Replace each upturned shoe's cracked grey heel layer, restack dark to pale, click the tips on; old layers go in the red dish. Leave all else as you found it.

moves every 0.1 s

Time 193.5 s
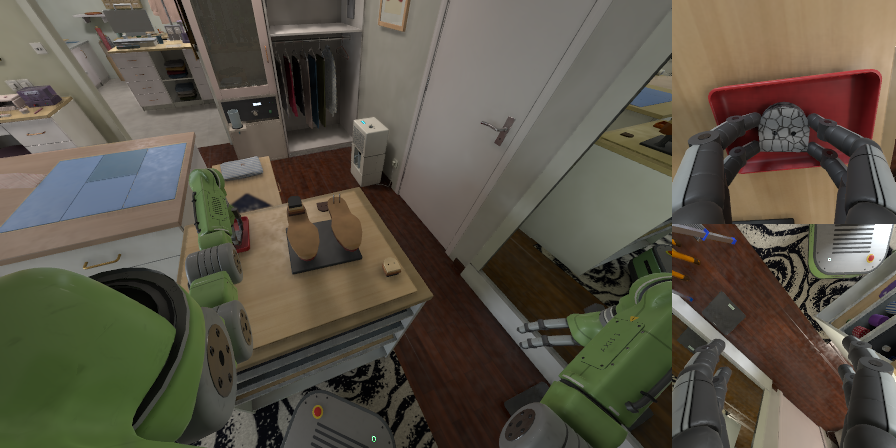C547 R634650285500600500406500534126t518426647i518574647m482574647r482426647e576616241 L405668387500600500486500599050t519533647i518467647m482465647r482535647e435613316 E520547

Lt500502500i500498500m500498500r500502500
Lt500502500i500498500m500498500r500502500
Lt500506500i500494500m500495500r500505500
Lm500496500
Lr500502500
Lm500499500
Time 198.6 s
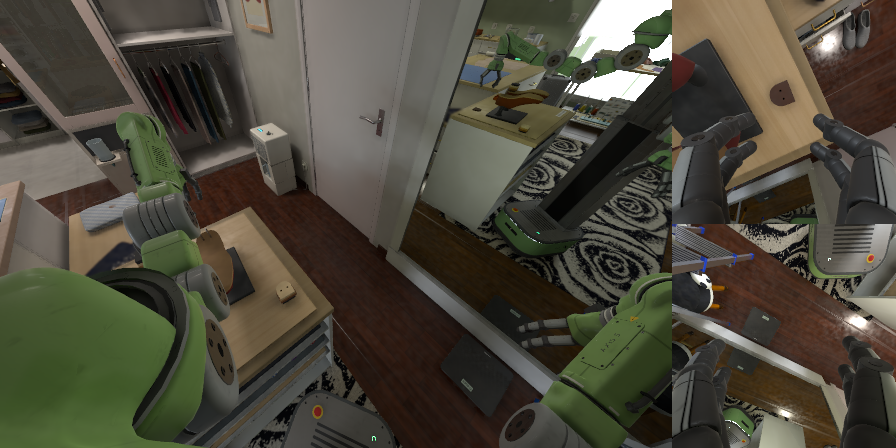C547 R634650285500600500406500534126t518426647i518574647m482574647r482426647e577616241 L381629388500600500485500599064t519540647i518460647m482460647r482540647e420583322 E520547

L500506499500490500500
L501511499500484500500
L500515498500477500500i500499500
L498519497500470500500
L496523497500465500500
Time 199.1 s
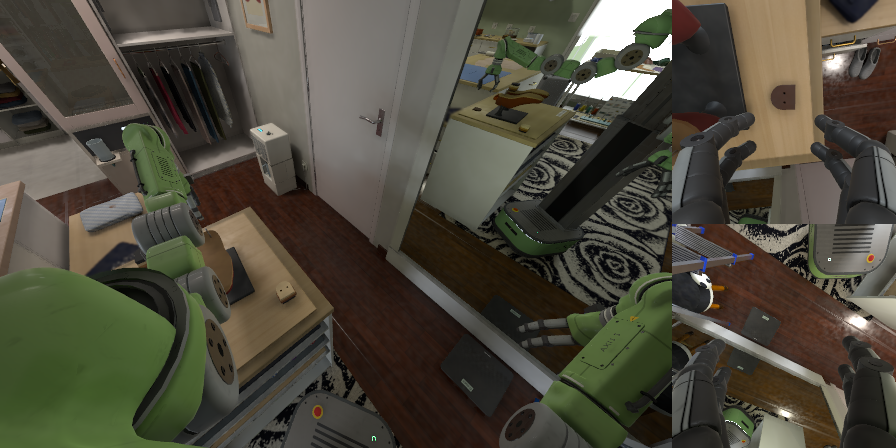C547 R634650285500600500406500534126t518426647i518574647m482574647r482426647e576616241 L380635387500600500451500587066t518542647i518459647m482459647r482541647e419589322 E520547

L496525497500462500500
L497525497500461500500
L497525498500461500500
L498525498500461500500
L498525498501460501500
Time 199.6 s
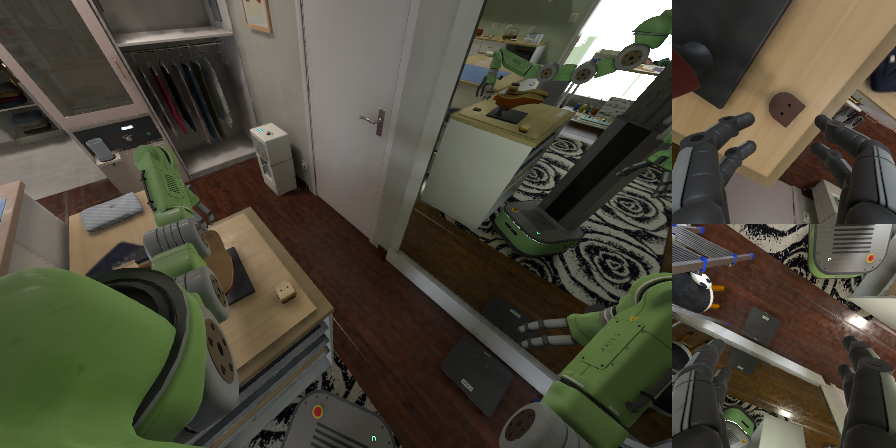C547 R634650285500600500406500534126t518426647i518574647m482574647r482426647e577616241 L378651387501600500403501525066t518542647i518459647m482459647r482541647e418599322 E520547

L497525497501460501500
L497524497500461500500
L498522498500464500500
L499520499500469500500
L500516499501475500500
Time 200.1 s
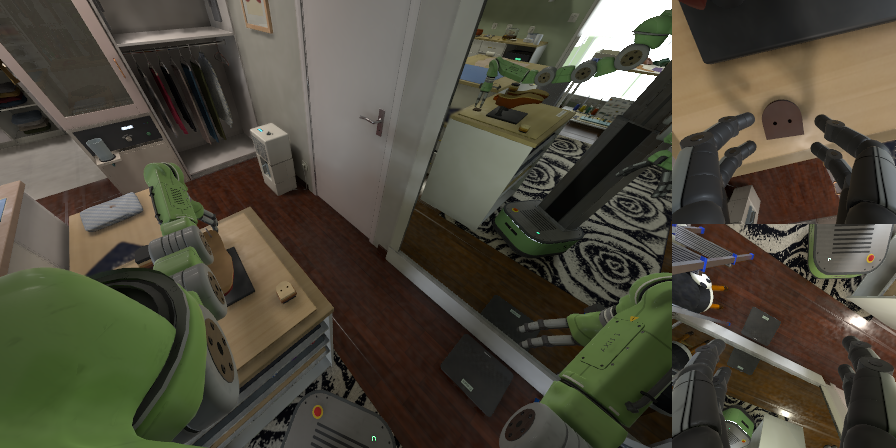C547 R634650285500600500406500534126t518426647i518574647m482574647r482426647e577616241 L377663386500600500409500460067t518542647i518459647m482459647r482541647e418605321 E520547

L500510499501482500500
L500507499500489500500
L500503499500495501500
hold
hold
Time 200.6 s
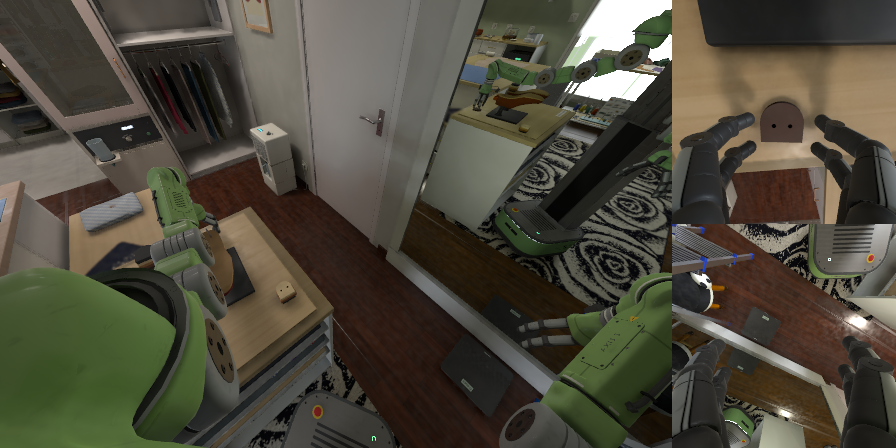C547 R634650285500600500406500534126t518426647i518574647m482574647r482426647e577616241 L377666386500600500415500447067t518542647i518459647m482459647r482541647e418606321 E520547

hold
hold
L500505500
L501510501t500497500i500503500m500503500r500497500
L501512501t500495500i500505500m500505500r500495500
L501510500
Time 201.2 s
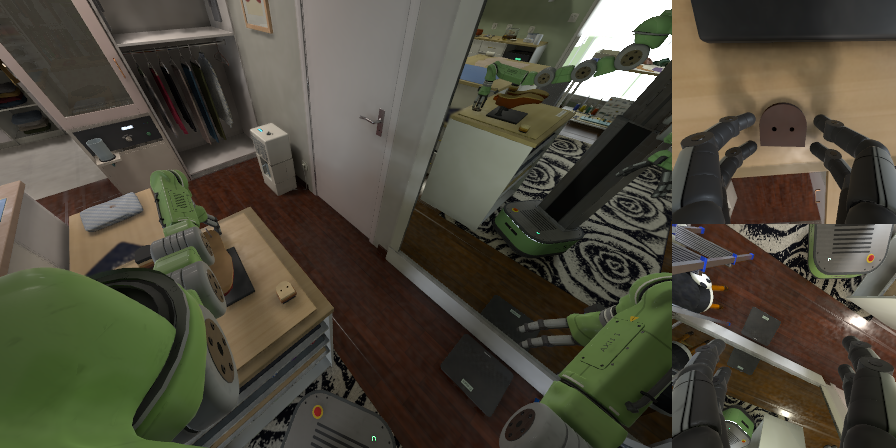C547 R634650285500600500406500534126t518426647i518574647m482574647r482426647e577616241 L377669386500600500415500447062t518539647i518461647m482461647r482539647e418606321 E520547

L501506500t500495500i500505500m500505500r500495500
Lt500495500i500505500m500505500r500495500
Lt500495500i500505500m500505500r500495500
Lt500495500i500505500m500500499r500501500
Lt501500500i500505500m500499500r500501500
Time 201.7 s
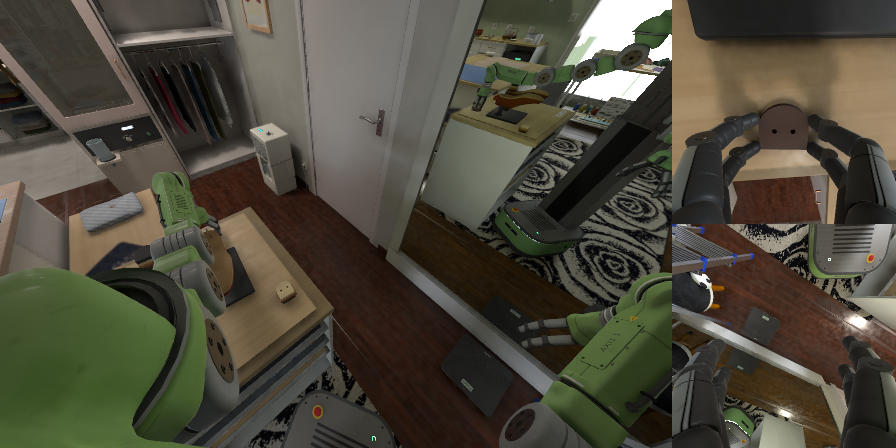C547 R634650285500600500406500534126t518426647i518574647m482574647r482426647e576616241 L377670387500600500415500447052t518533647i518465647m482464646r482536647e418606321 E520547

Lt500501500i500501500
Lt500496499i500505499m500507499r500494499
Lt500492499i500510499m500511499r500490499
hold
Lt500494499i500510499r500491499
L500501498
L500496498
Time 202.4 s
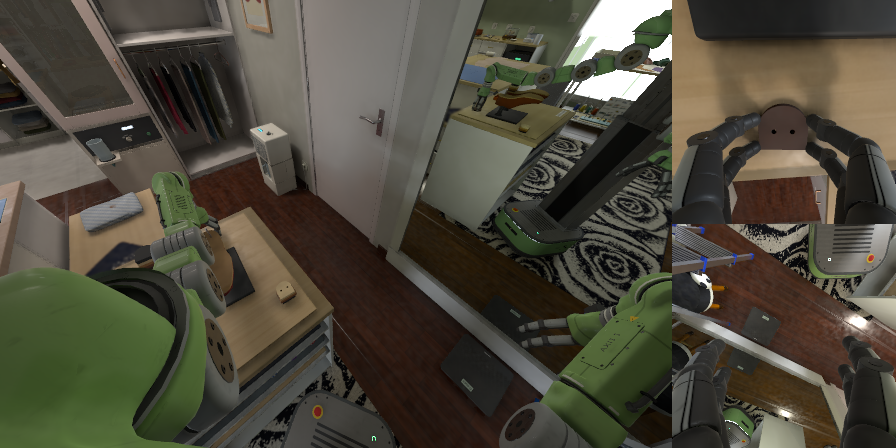C547 R634650285500600500406500534126t518426647i518574647m482574647r482426647e576616241 L377670387500600500415500447050t518532647i518466647m482465647r482534647e418606321 E520547

L500489499
L500479500
L503471500
L510467503
L518466507
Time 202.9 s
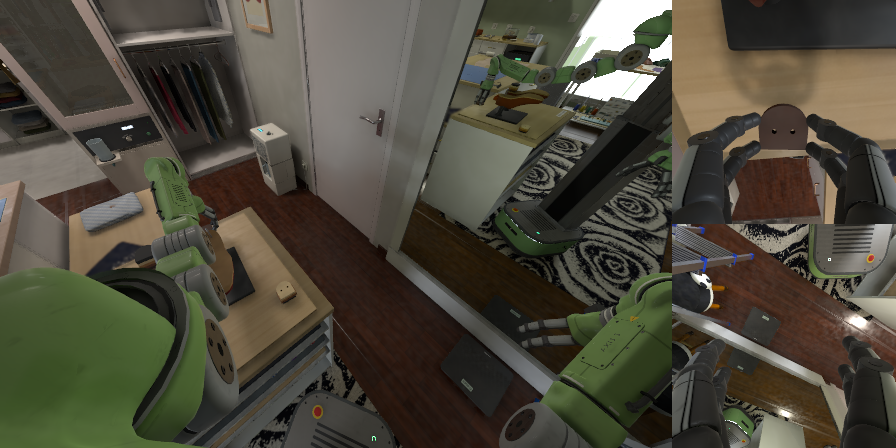C547 R634650285500600500406500534126t518426647i518574647m482574647r482426647e577616241 L380656388500600501415500447049t518532647i518466647m482465647r482534647e419605322 E520547

L526467511
L530471513
L527476511
L522480509
L516486506
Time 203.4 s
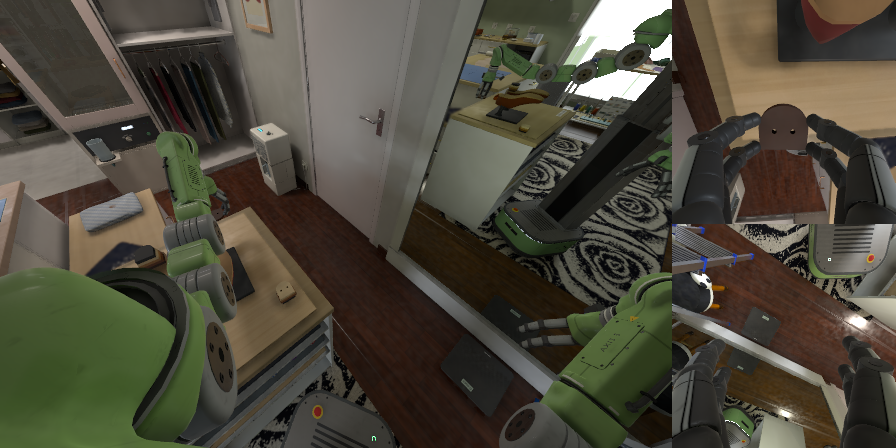C547 R634650285500600500406500534126t518426647i518574647m482574647r482426647e576616241 L393642394500600500415500447049t518532647i518466647m482465647r482534647e425600326 E520547

L510492503
L505497500
hold
hold
L500500499
hold
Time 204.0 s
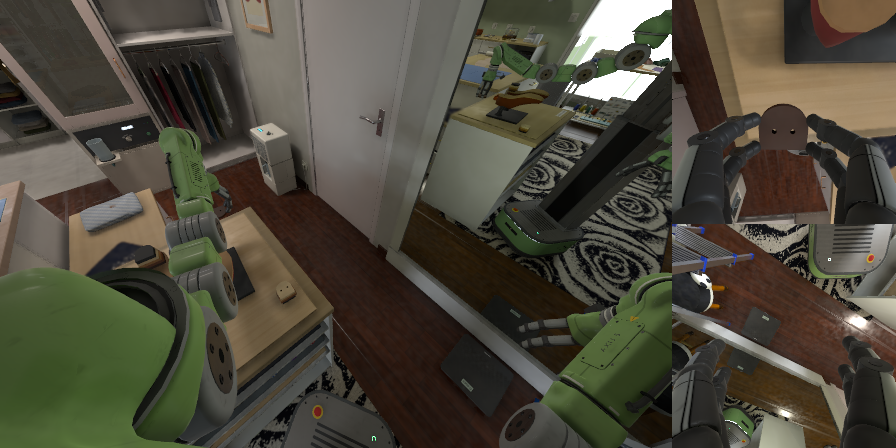C547 R634650285500600500406500534126t518426647i518574647m482574647r482426647e577616241 L395641395500600500415500447049t518532647i518466647m482465647r482534647e427599327 E520547

B494505507
B485513520
B474522534
B464529545
L492502496 B457534553
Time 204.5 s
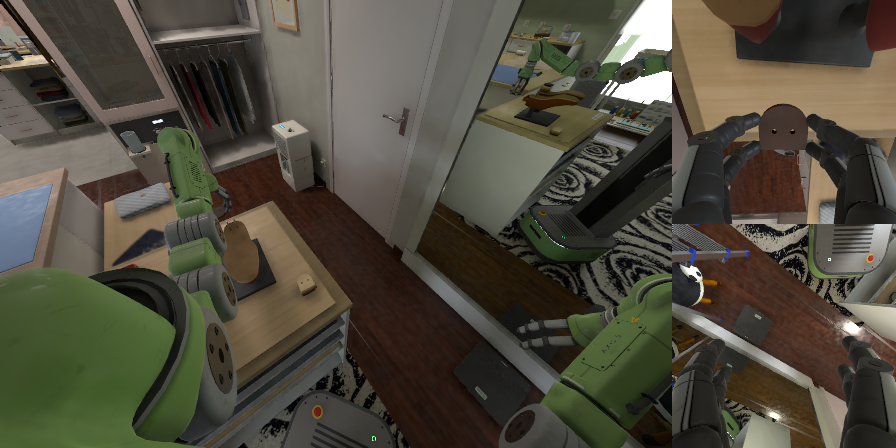C547 R632651284499600500406499534126t518426647i518574647m482574647r482426647e570615239 L393641394499600500415499447049t518532647i518466647m482465647r482534647e418599322 E520547

B454537557
B454537558
B456534555
B462530549
B470524538
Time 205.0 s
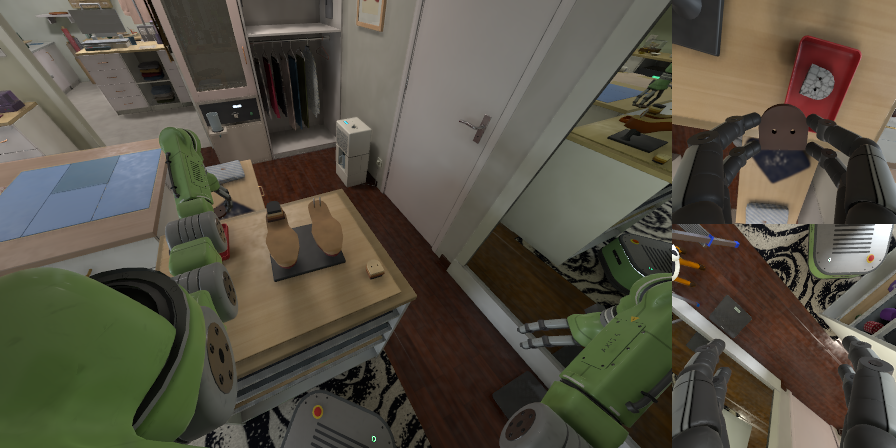C547 R635649285500600500406500534126t518426647i518574647m482574647r482426647e579616241 L396641395500600500415500447049t518532647i518466647m482465647r482534647e428599327 E520547

B480516526
B491507512
hold
hold
hold
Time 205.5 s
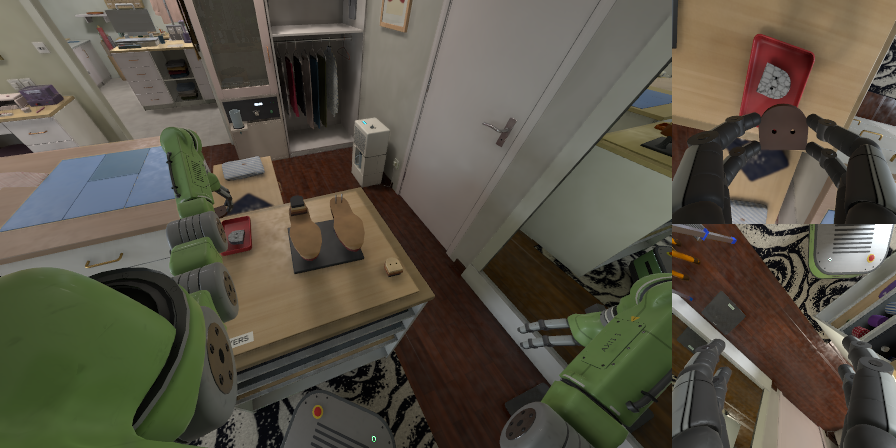C547 R634650285500600500406500534126t518426647i518574647m482574647r482426647e577616241 L396641395500600500415500447049t518532647i518466647m482465647r482534647e427599327 E520547

hold
hold
hold
hold
hold
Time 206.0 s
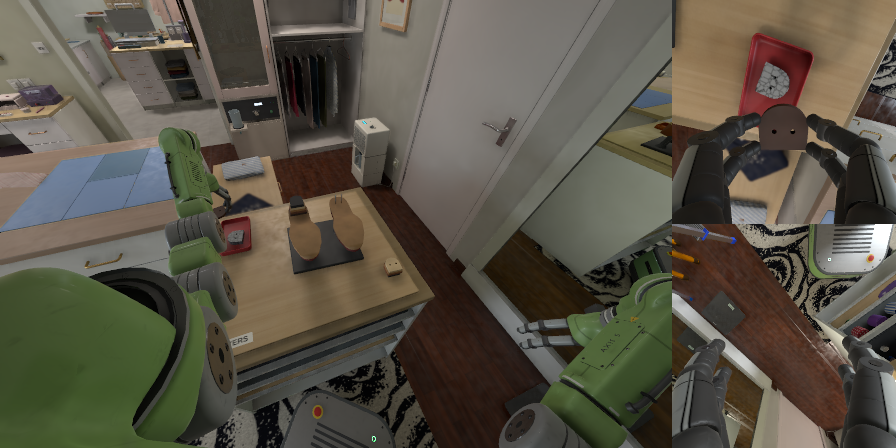C547 R634649285500600500406500534126t518426647i518574647m482574647r482426647e577616241 L395641395500600500415500447049t518532647i518466647m482465647r482534647e427599327 E520547

hold
L506498499500505500500
L511496499500511500500
L519493499500518500500
L528490499500525500500
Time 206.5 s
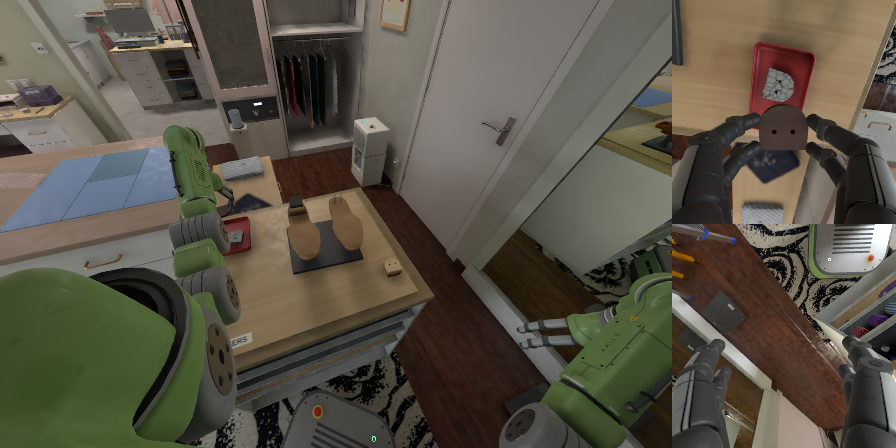C547 R634650285500600500406500534126t518426647i518574647m482574647r482426647e576616241 L398640395500600500410500457049t518532647i518466647m482465647r482534647e429599326 E520547

L537488500500533500500
L542486501500539500500
L545485501500541500500
L545484501500542500500
L545485501499542500500
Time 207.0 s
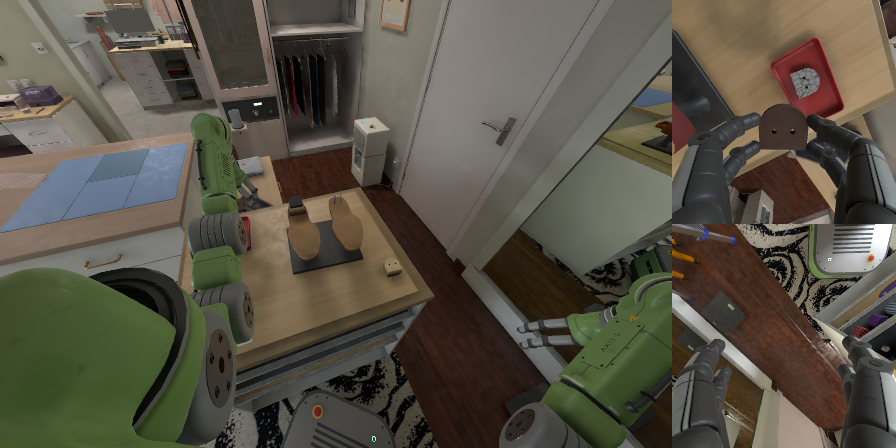C547 R634650285500600500406500534126t518426647i518574647m482574647r482426647e576616241 L422632396500600501405499531049t518532647i518466647m482465647r482534647e441596325 E520547

L545485501499542500500
L545486501500542500500
R500501499 L545486501500542500500
L546489500499542499500
L546491500499542499500
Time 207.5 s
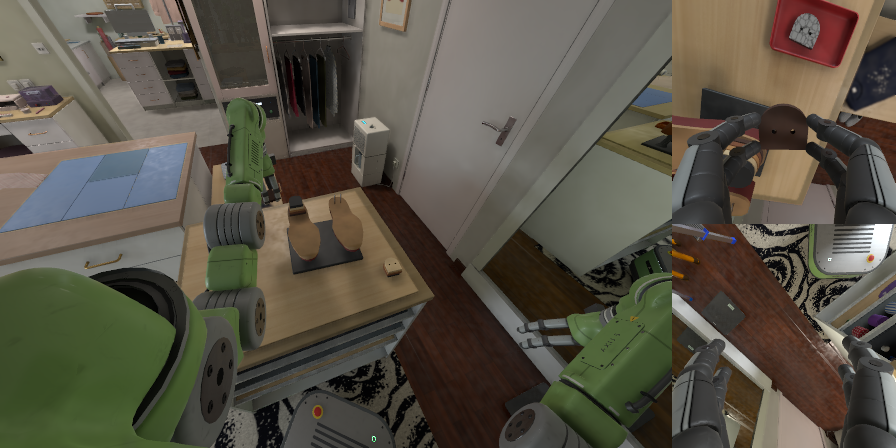C547 R634650285500600500406500534126t518426647i518574647m482574647r482426647e576616241 L444624397499600500450499587049t518532647i518466647m482465647r482534647e453586324 E520547

L545493501500542500500
L546495501501542500500e522490502
L547498501500542499500e522494504
L547501501500542499500e522496505
L547501501500542500500e523494505
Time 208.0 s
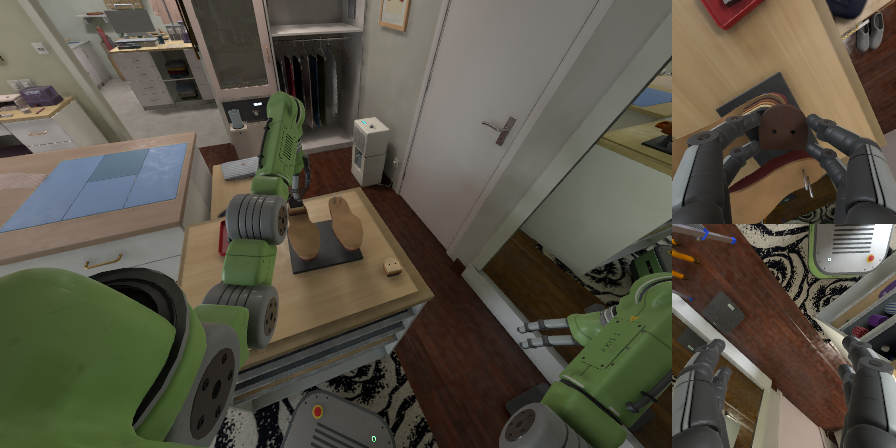C547 R634650285500600500406500534126t518426647i518574647m482574647r482426647e576616241 L470622398500600500528500596049t518532647i518466647m482465647r482534647e466583324 E520547

L546501501500541500500e523494506
L545501501500541499500e523493506
L544502500500540499500e523494506
L538501500501534500500e520494505
L531501500501527500500e517492504
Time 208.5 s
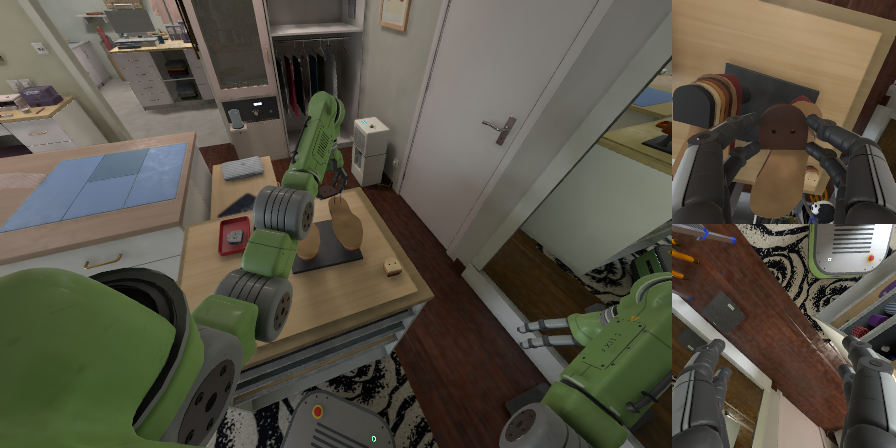C547 R634649285500600500406500534126t518426647i518574647m482574647r482426647e576615241 L497622399499600500590501544049t518532647i518466647m482465647r482534647e478580327 E520547

L521501500500519499500e511492504
L512501499500512499500
L505500499501506499500
hold
hold
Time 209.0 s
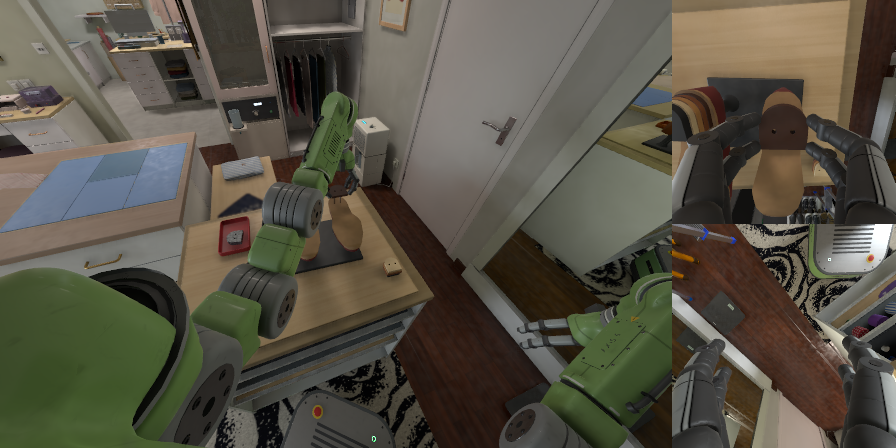C547 R634650285500600500406500534126t518426647i518574647m482574647r482426647e576616241 L504622399500600500597500524049t518532647i518466647m482465647r482534647e481579327 E520547

hold
hold
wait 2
L497501498
hold
L498501498
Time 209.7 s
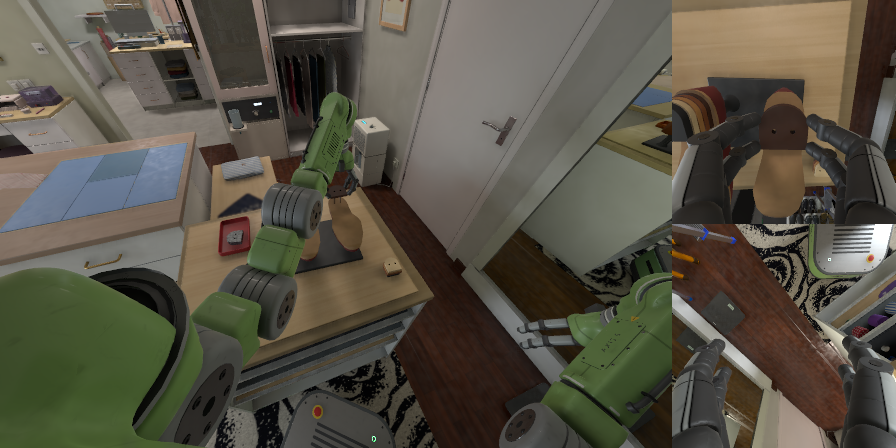C547 R634650285500600500406500534126t518426647i518574647m482574647r482426647e576616241 L503622399500600500597500524049t518532647i518466647m482465647r482534647e481580327 E520547

hold
hold
L499502500500501500500
L500503500
L500504499
L499506499
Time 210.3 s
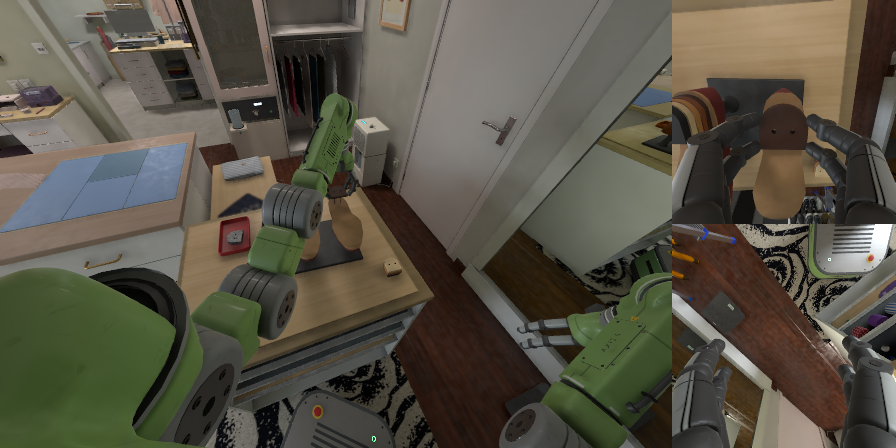C547 R634650285500600500406500534126t518426647i518574647m482574647r482426647e576616241 L504623399500600500597500524049t518532647i518466647m482465647r482534647e481580327 E520547

L499507499
L499506499
hold
L499502498
hold
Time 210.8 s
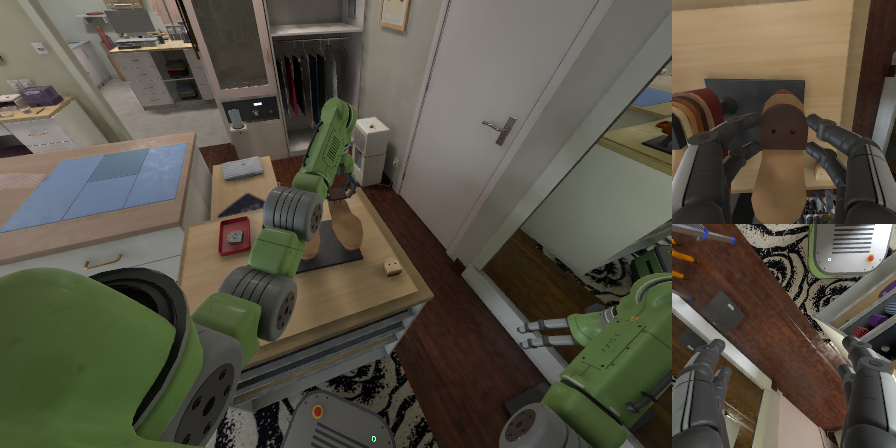C547 R634650285500600500406500534126t518426647i518574647m482574647r482426647e576616241 L503626400500600500597500524049t518532647i518466647m482465647r482534647e481582327 E520547

hold
L499505499
L499510499
L499516499
L499518499
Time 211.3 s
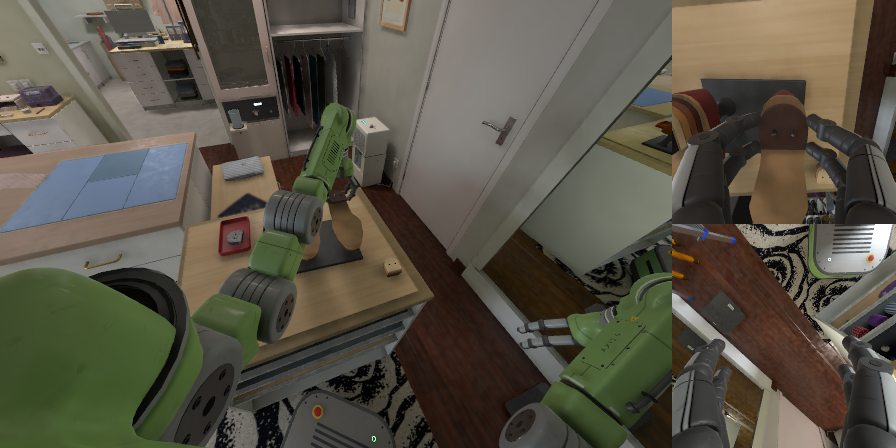C547 R634650285500600500406500534126t518426647i518574647m482574647r482426647e576616241 L504630400500600500597500524049t518532647i518466647m482465647r482534647e481585327 E520547

L499516498
L499511499500500500500t500496499i500507499m500507499r500494499
L499506499t500499500i500502500m500502500r500498500
Lt500501500i500499500m500499500r500501500
Lt500501500r500501500
Lt500502500i500498500m500498500r500502500
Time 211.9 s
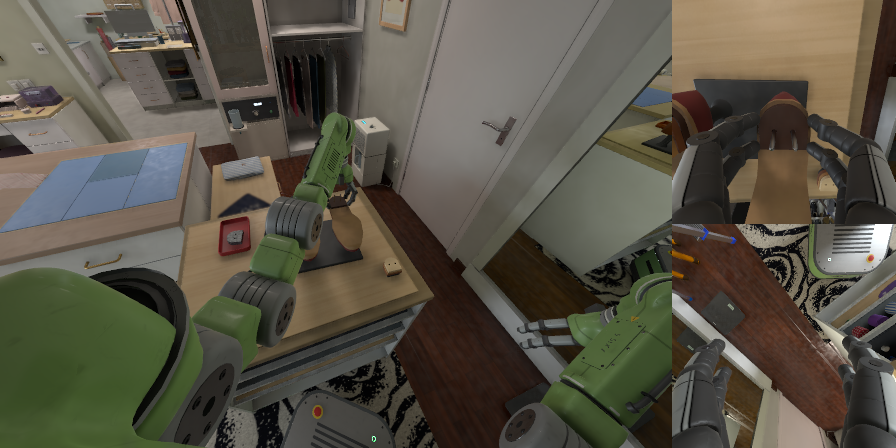C547 R634650285500600500406500534126t518426647i518574647m482574647r482426647e576616241 L503634400500600500597500524053t518534647i518465647m482463647r482536647e481588327 E520547

Lt500502500i500497500m500497500r500502500
Lt500507500i500494500m500494500r500505500
Lt500506500i500495500m500496500
Lm500499500r500503500
hold
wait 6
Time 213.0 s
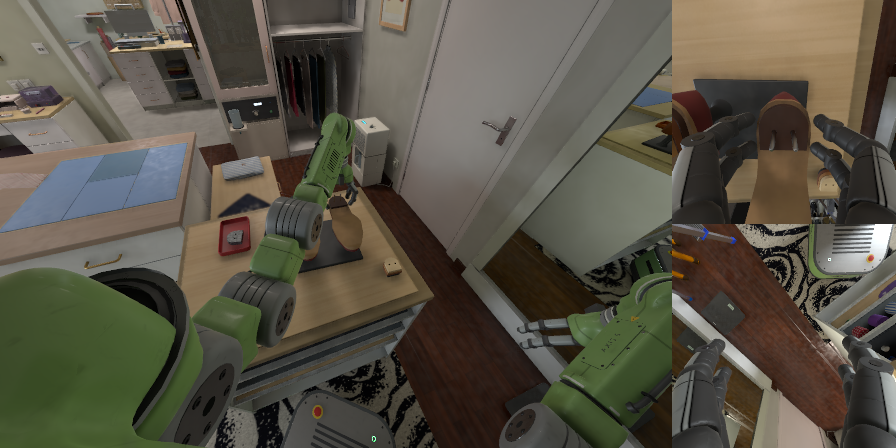C547 R634650285500600500406500534126t518426647i518574647m482574647r482426647e576616241 L503635400500600500597500524065t518540647i518460647m482460647r482540647e481588327 E520547

L499493498
L499485498
L500477498
L502472497t500499500i500501500m500501500r500499500
L507478491
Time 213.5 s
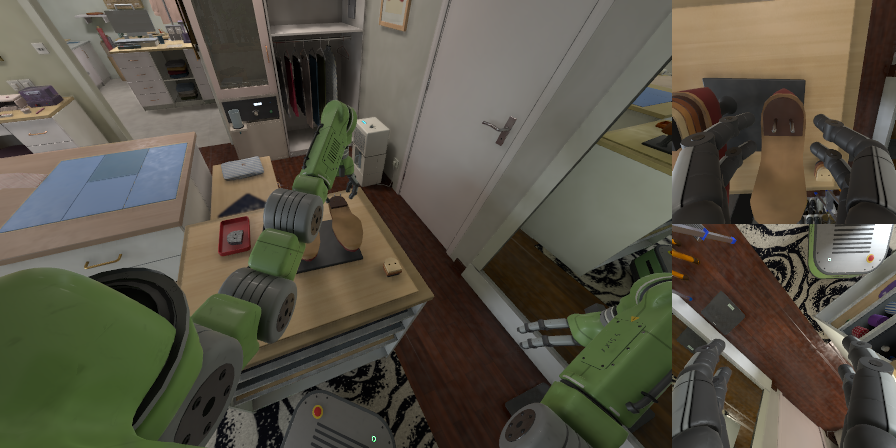C547 R634650285500600500406500534126t518426647i518574647m482574647r482426647e576616241 L504627399500600500597500524065t518540647i518460647m482460647r482540647e481582327 E520547

L514487483
L524496473
L532500465
L538501458
L542500454
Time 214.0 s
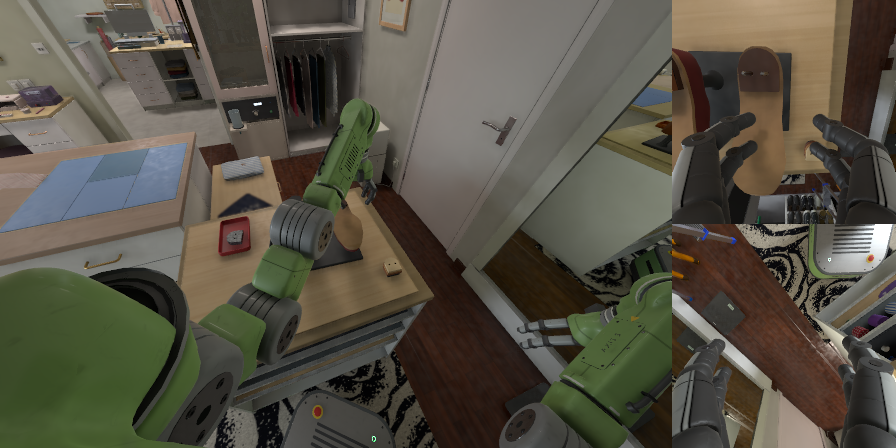C547 R634650285500600500406500534126t518426647i518574647m482574647r482426647e576616241 L518622384500600501597500524063t518540647i518460647m482460647r482540647e487583316 E520547

L543501453
L543502454
L541506456
L538513459
L530525466
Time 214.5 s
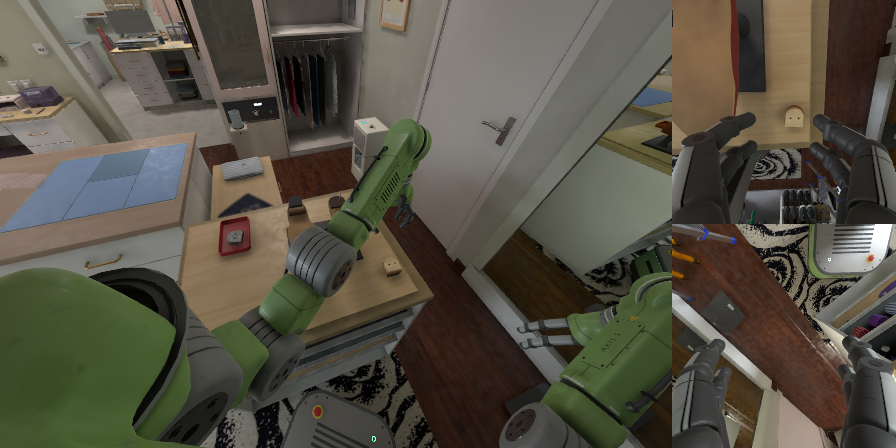C547 R633650285500600500406500534126t518426647i518574647m482574647r482426647e576616241 L541624360499600501597500524063t518540647i518460647m482460647r482540647e496588303 E520547

L521537475e508522488
L512549485499499499500
L506556492
L502552496
L501543497
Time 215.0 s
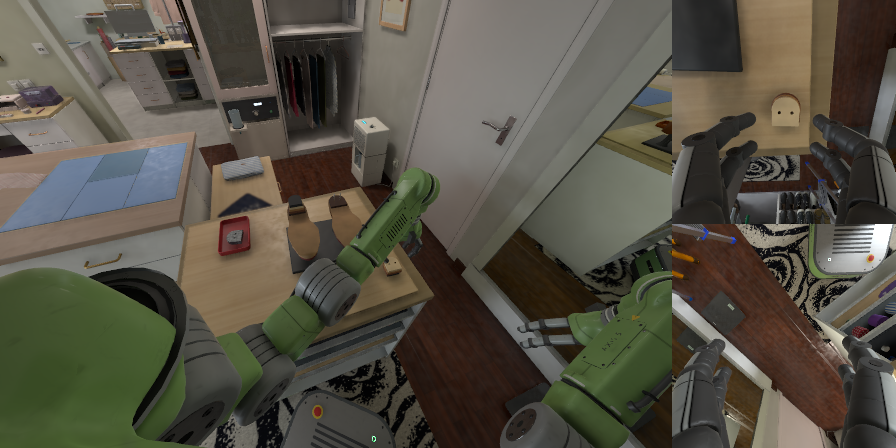C547 R633649285500600500406500534126t518426647i518574647m482574647r482426647e576615241 L549646352500600499597501524063t518540647i518460647m482460647r482540647e497606298 E520547

L500529498
L499519498
L499509499
hold
hold
hold
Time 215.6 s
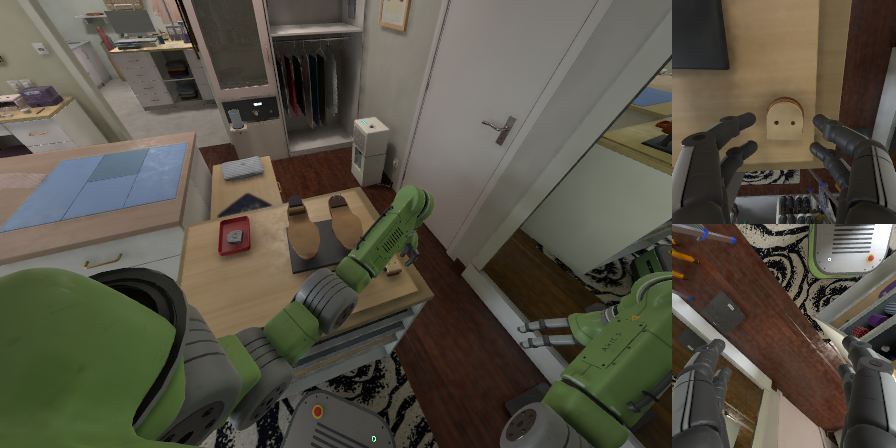C547 R633649285500600500406500534126t518426647i518574647m482574647r482426647e576615241 L549658352500600500597500524063t518540647i518460647m482460647r482540647e497612297 E520547

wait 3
L499500500
hold
hold
L499501500
hold
hold
L499505499
L499511499
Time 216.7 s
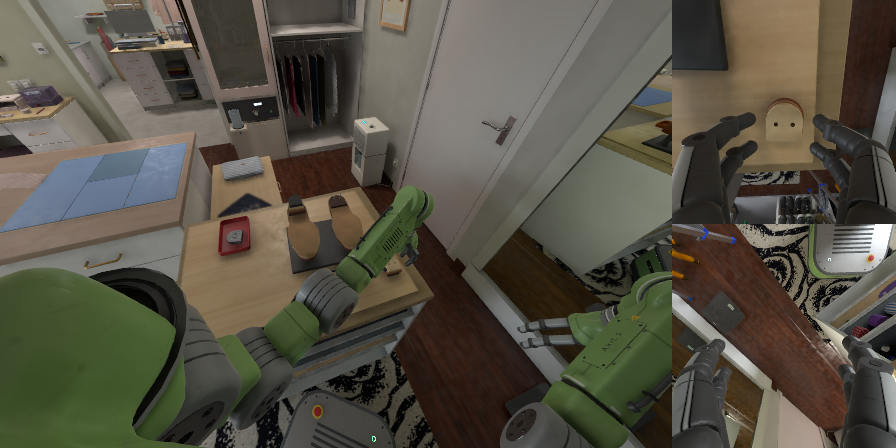C547 R633649285500600500406500534126t518426647i518574647m482574647r482426647e576615241 L549659352500600500597500525063t518540647i518460647m482460647r482540647e497612297 E520547

L499517499
L499520499t500497500i500503500m500503500r500497500
L499517499501501500500t500495500i500505500m500505500r500495500
L499511499t500495500m500505500r500495500
L499506499500500500500t500495500i500505500m500505500r500495500
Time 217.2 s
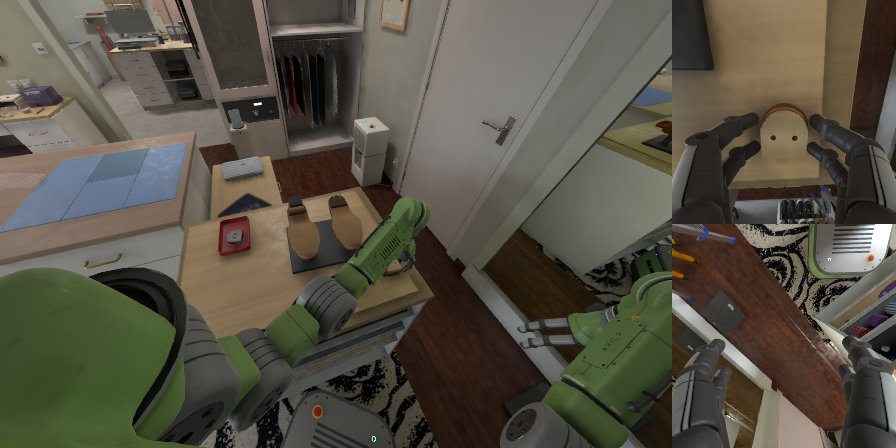C547 R633649285500600500406500534126t518426647i518574647m482574647r482426647e576615241 L549667352500600500597500524055t518535647i518464647m482465647r482536647e496616296 E520547

Lt500495500i500505500m500505500r500495500
Lt500495500i500505500m500505500r500495500
Lt500499500i500506500m500501500r500499500
Lt500496499i500506499m500507499r500494499
Lt500489497i500515496m500516496r500484496
Lt500482495i500523493m500525493r500475493
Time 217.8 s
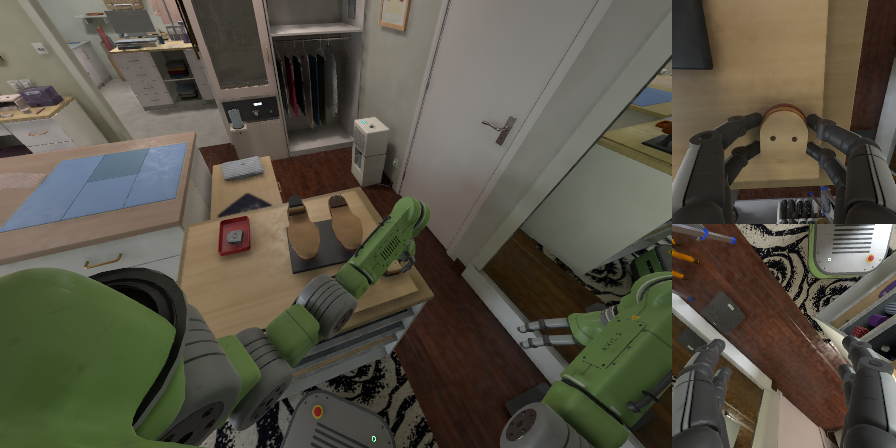C547 R633649285500600500406500534126t518426647i518574647m482574647r482426647e576615241 L549667352500600500597500524047t518531647i518469647m482467647r482533647e496616296 E520547

Li500524493m500525493r500475493
hold
hold
L499494500
L499486500
L499475499
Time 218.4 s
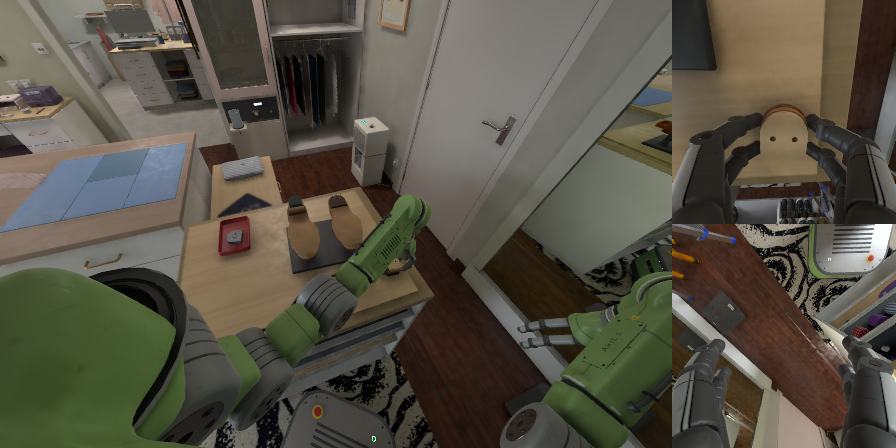C547 R633649285500600500406500534126t518426647i518574647m482574647r482426647e576615241 L549664352500600500597500524046t519531646i518469647m482468646r482532646e497615296 E520547

L498465499
L498453500
L498446501
L497445502
L495450504
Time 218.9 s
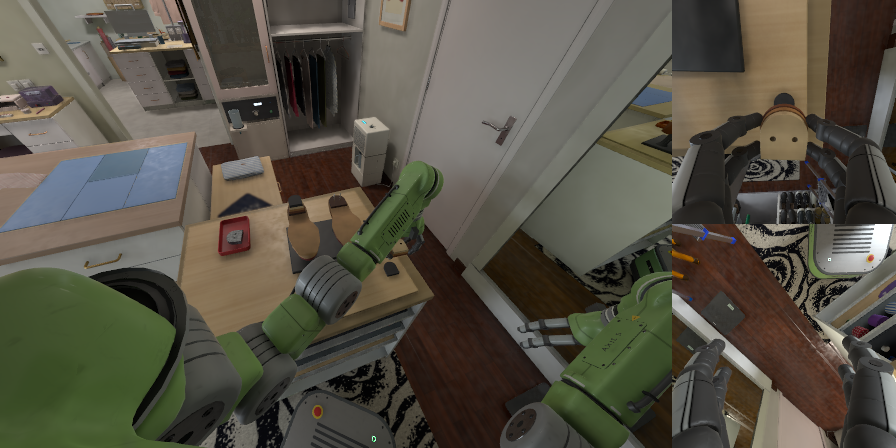C547 R633649285500600500406500534126t518426647i518574647m482574647r482426647e576615241 L549639352500600500597500524046t519531646i518469647m482468646r482532646e498600298 E520547

L491459508
L486469513
L477479522
L468485531
L461493538
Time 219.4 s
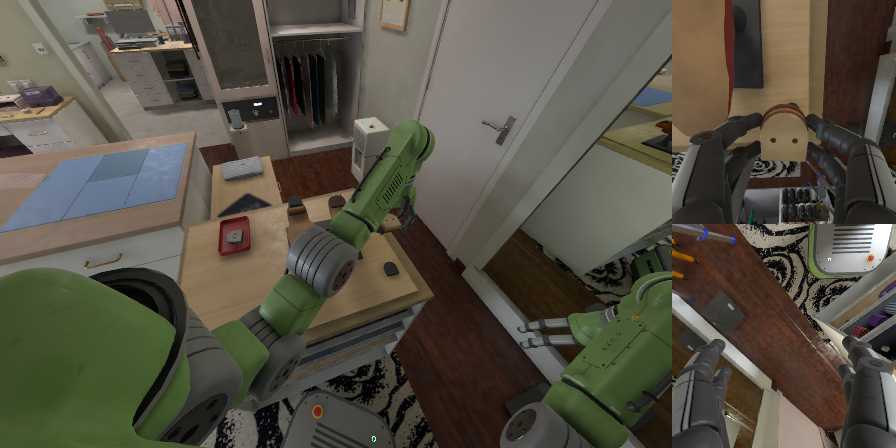C547 R633649285500600500406500534126t518426647i518574647m482574647r482426647e576615241 L541623361500600500597500524046t519531646i518469647m482468646r482532646e494586304 E520547

Re501495501 L458498542e486493526
L457500543
L457500542
L458500541
L460500539
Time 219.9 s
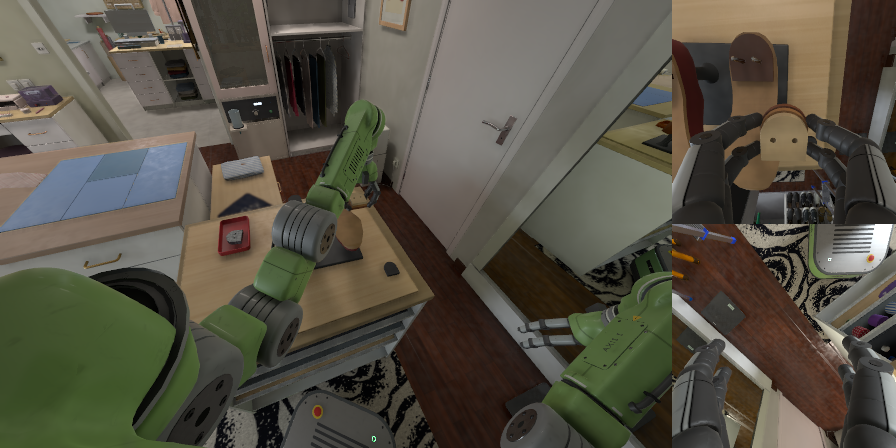C547 R634649285500600500406500534126t518426647i518574647m482574647r482426647e576615241 L517622386500600499597500524046t519531646i518469647m482468646r482532646e486582318 E520547

L465501533
L472501526
L481500518
L488500511
L495500504
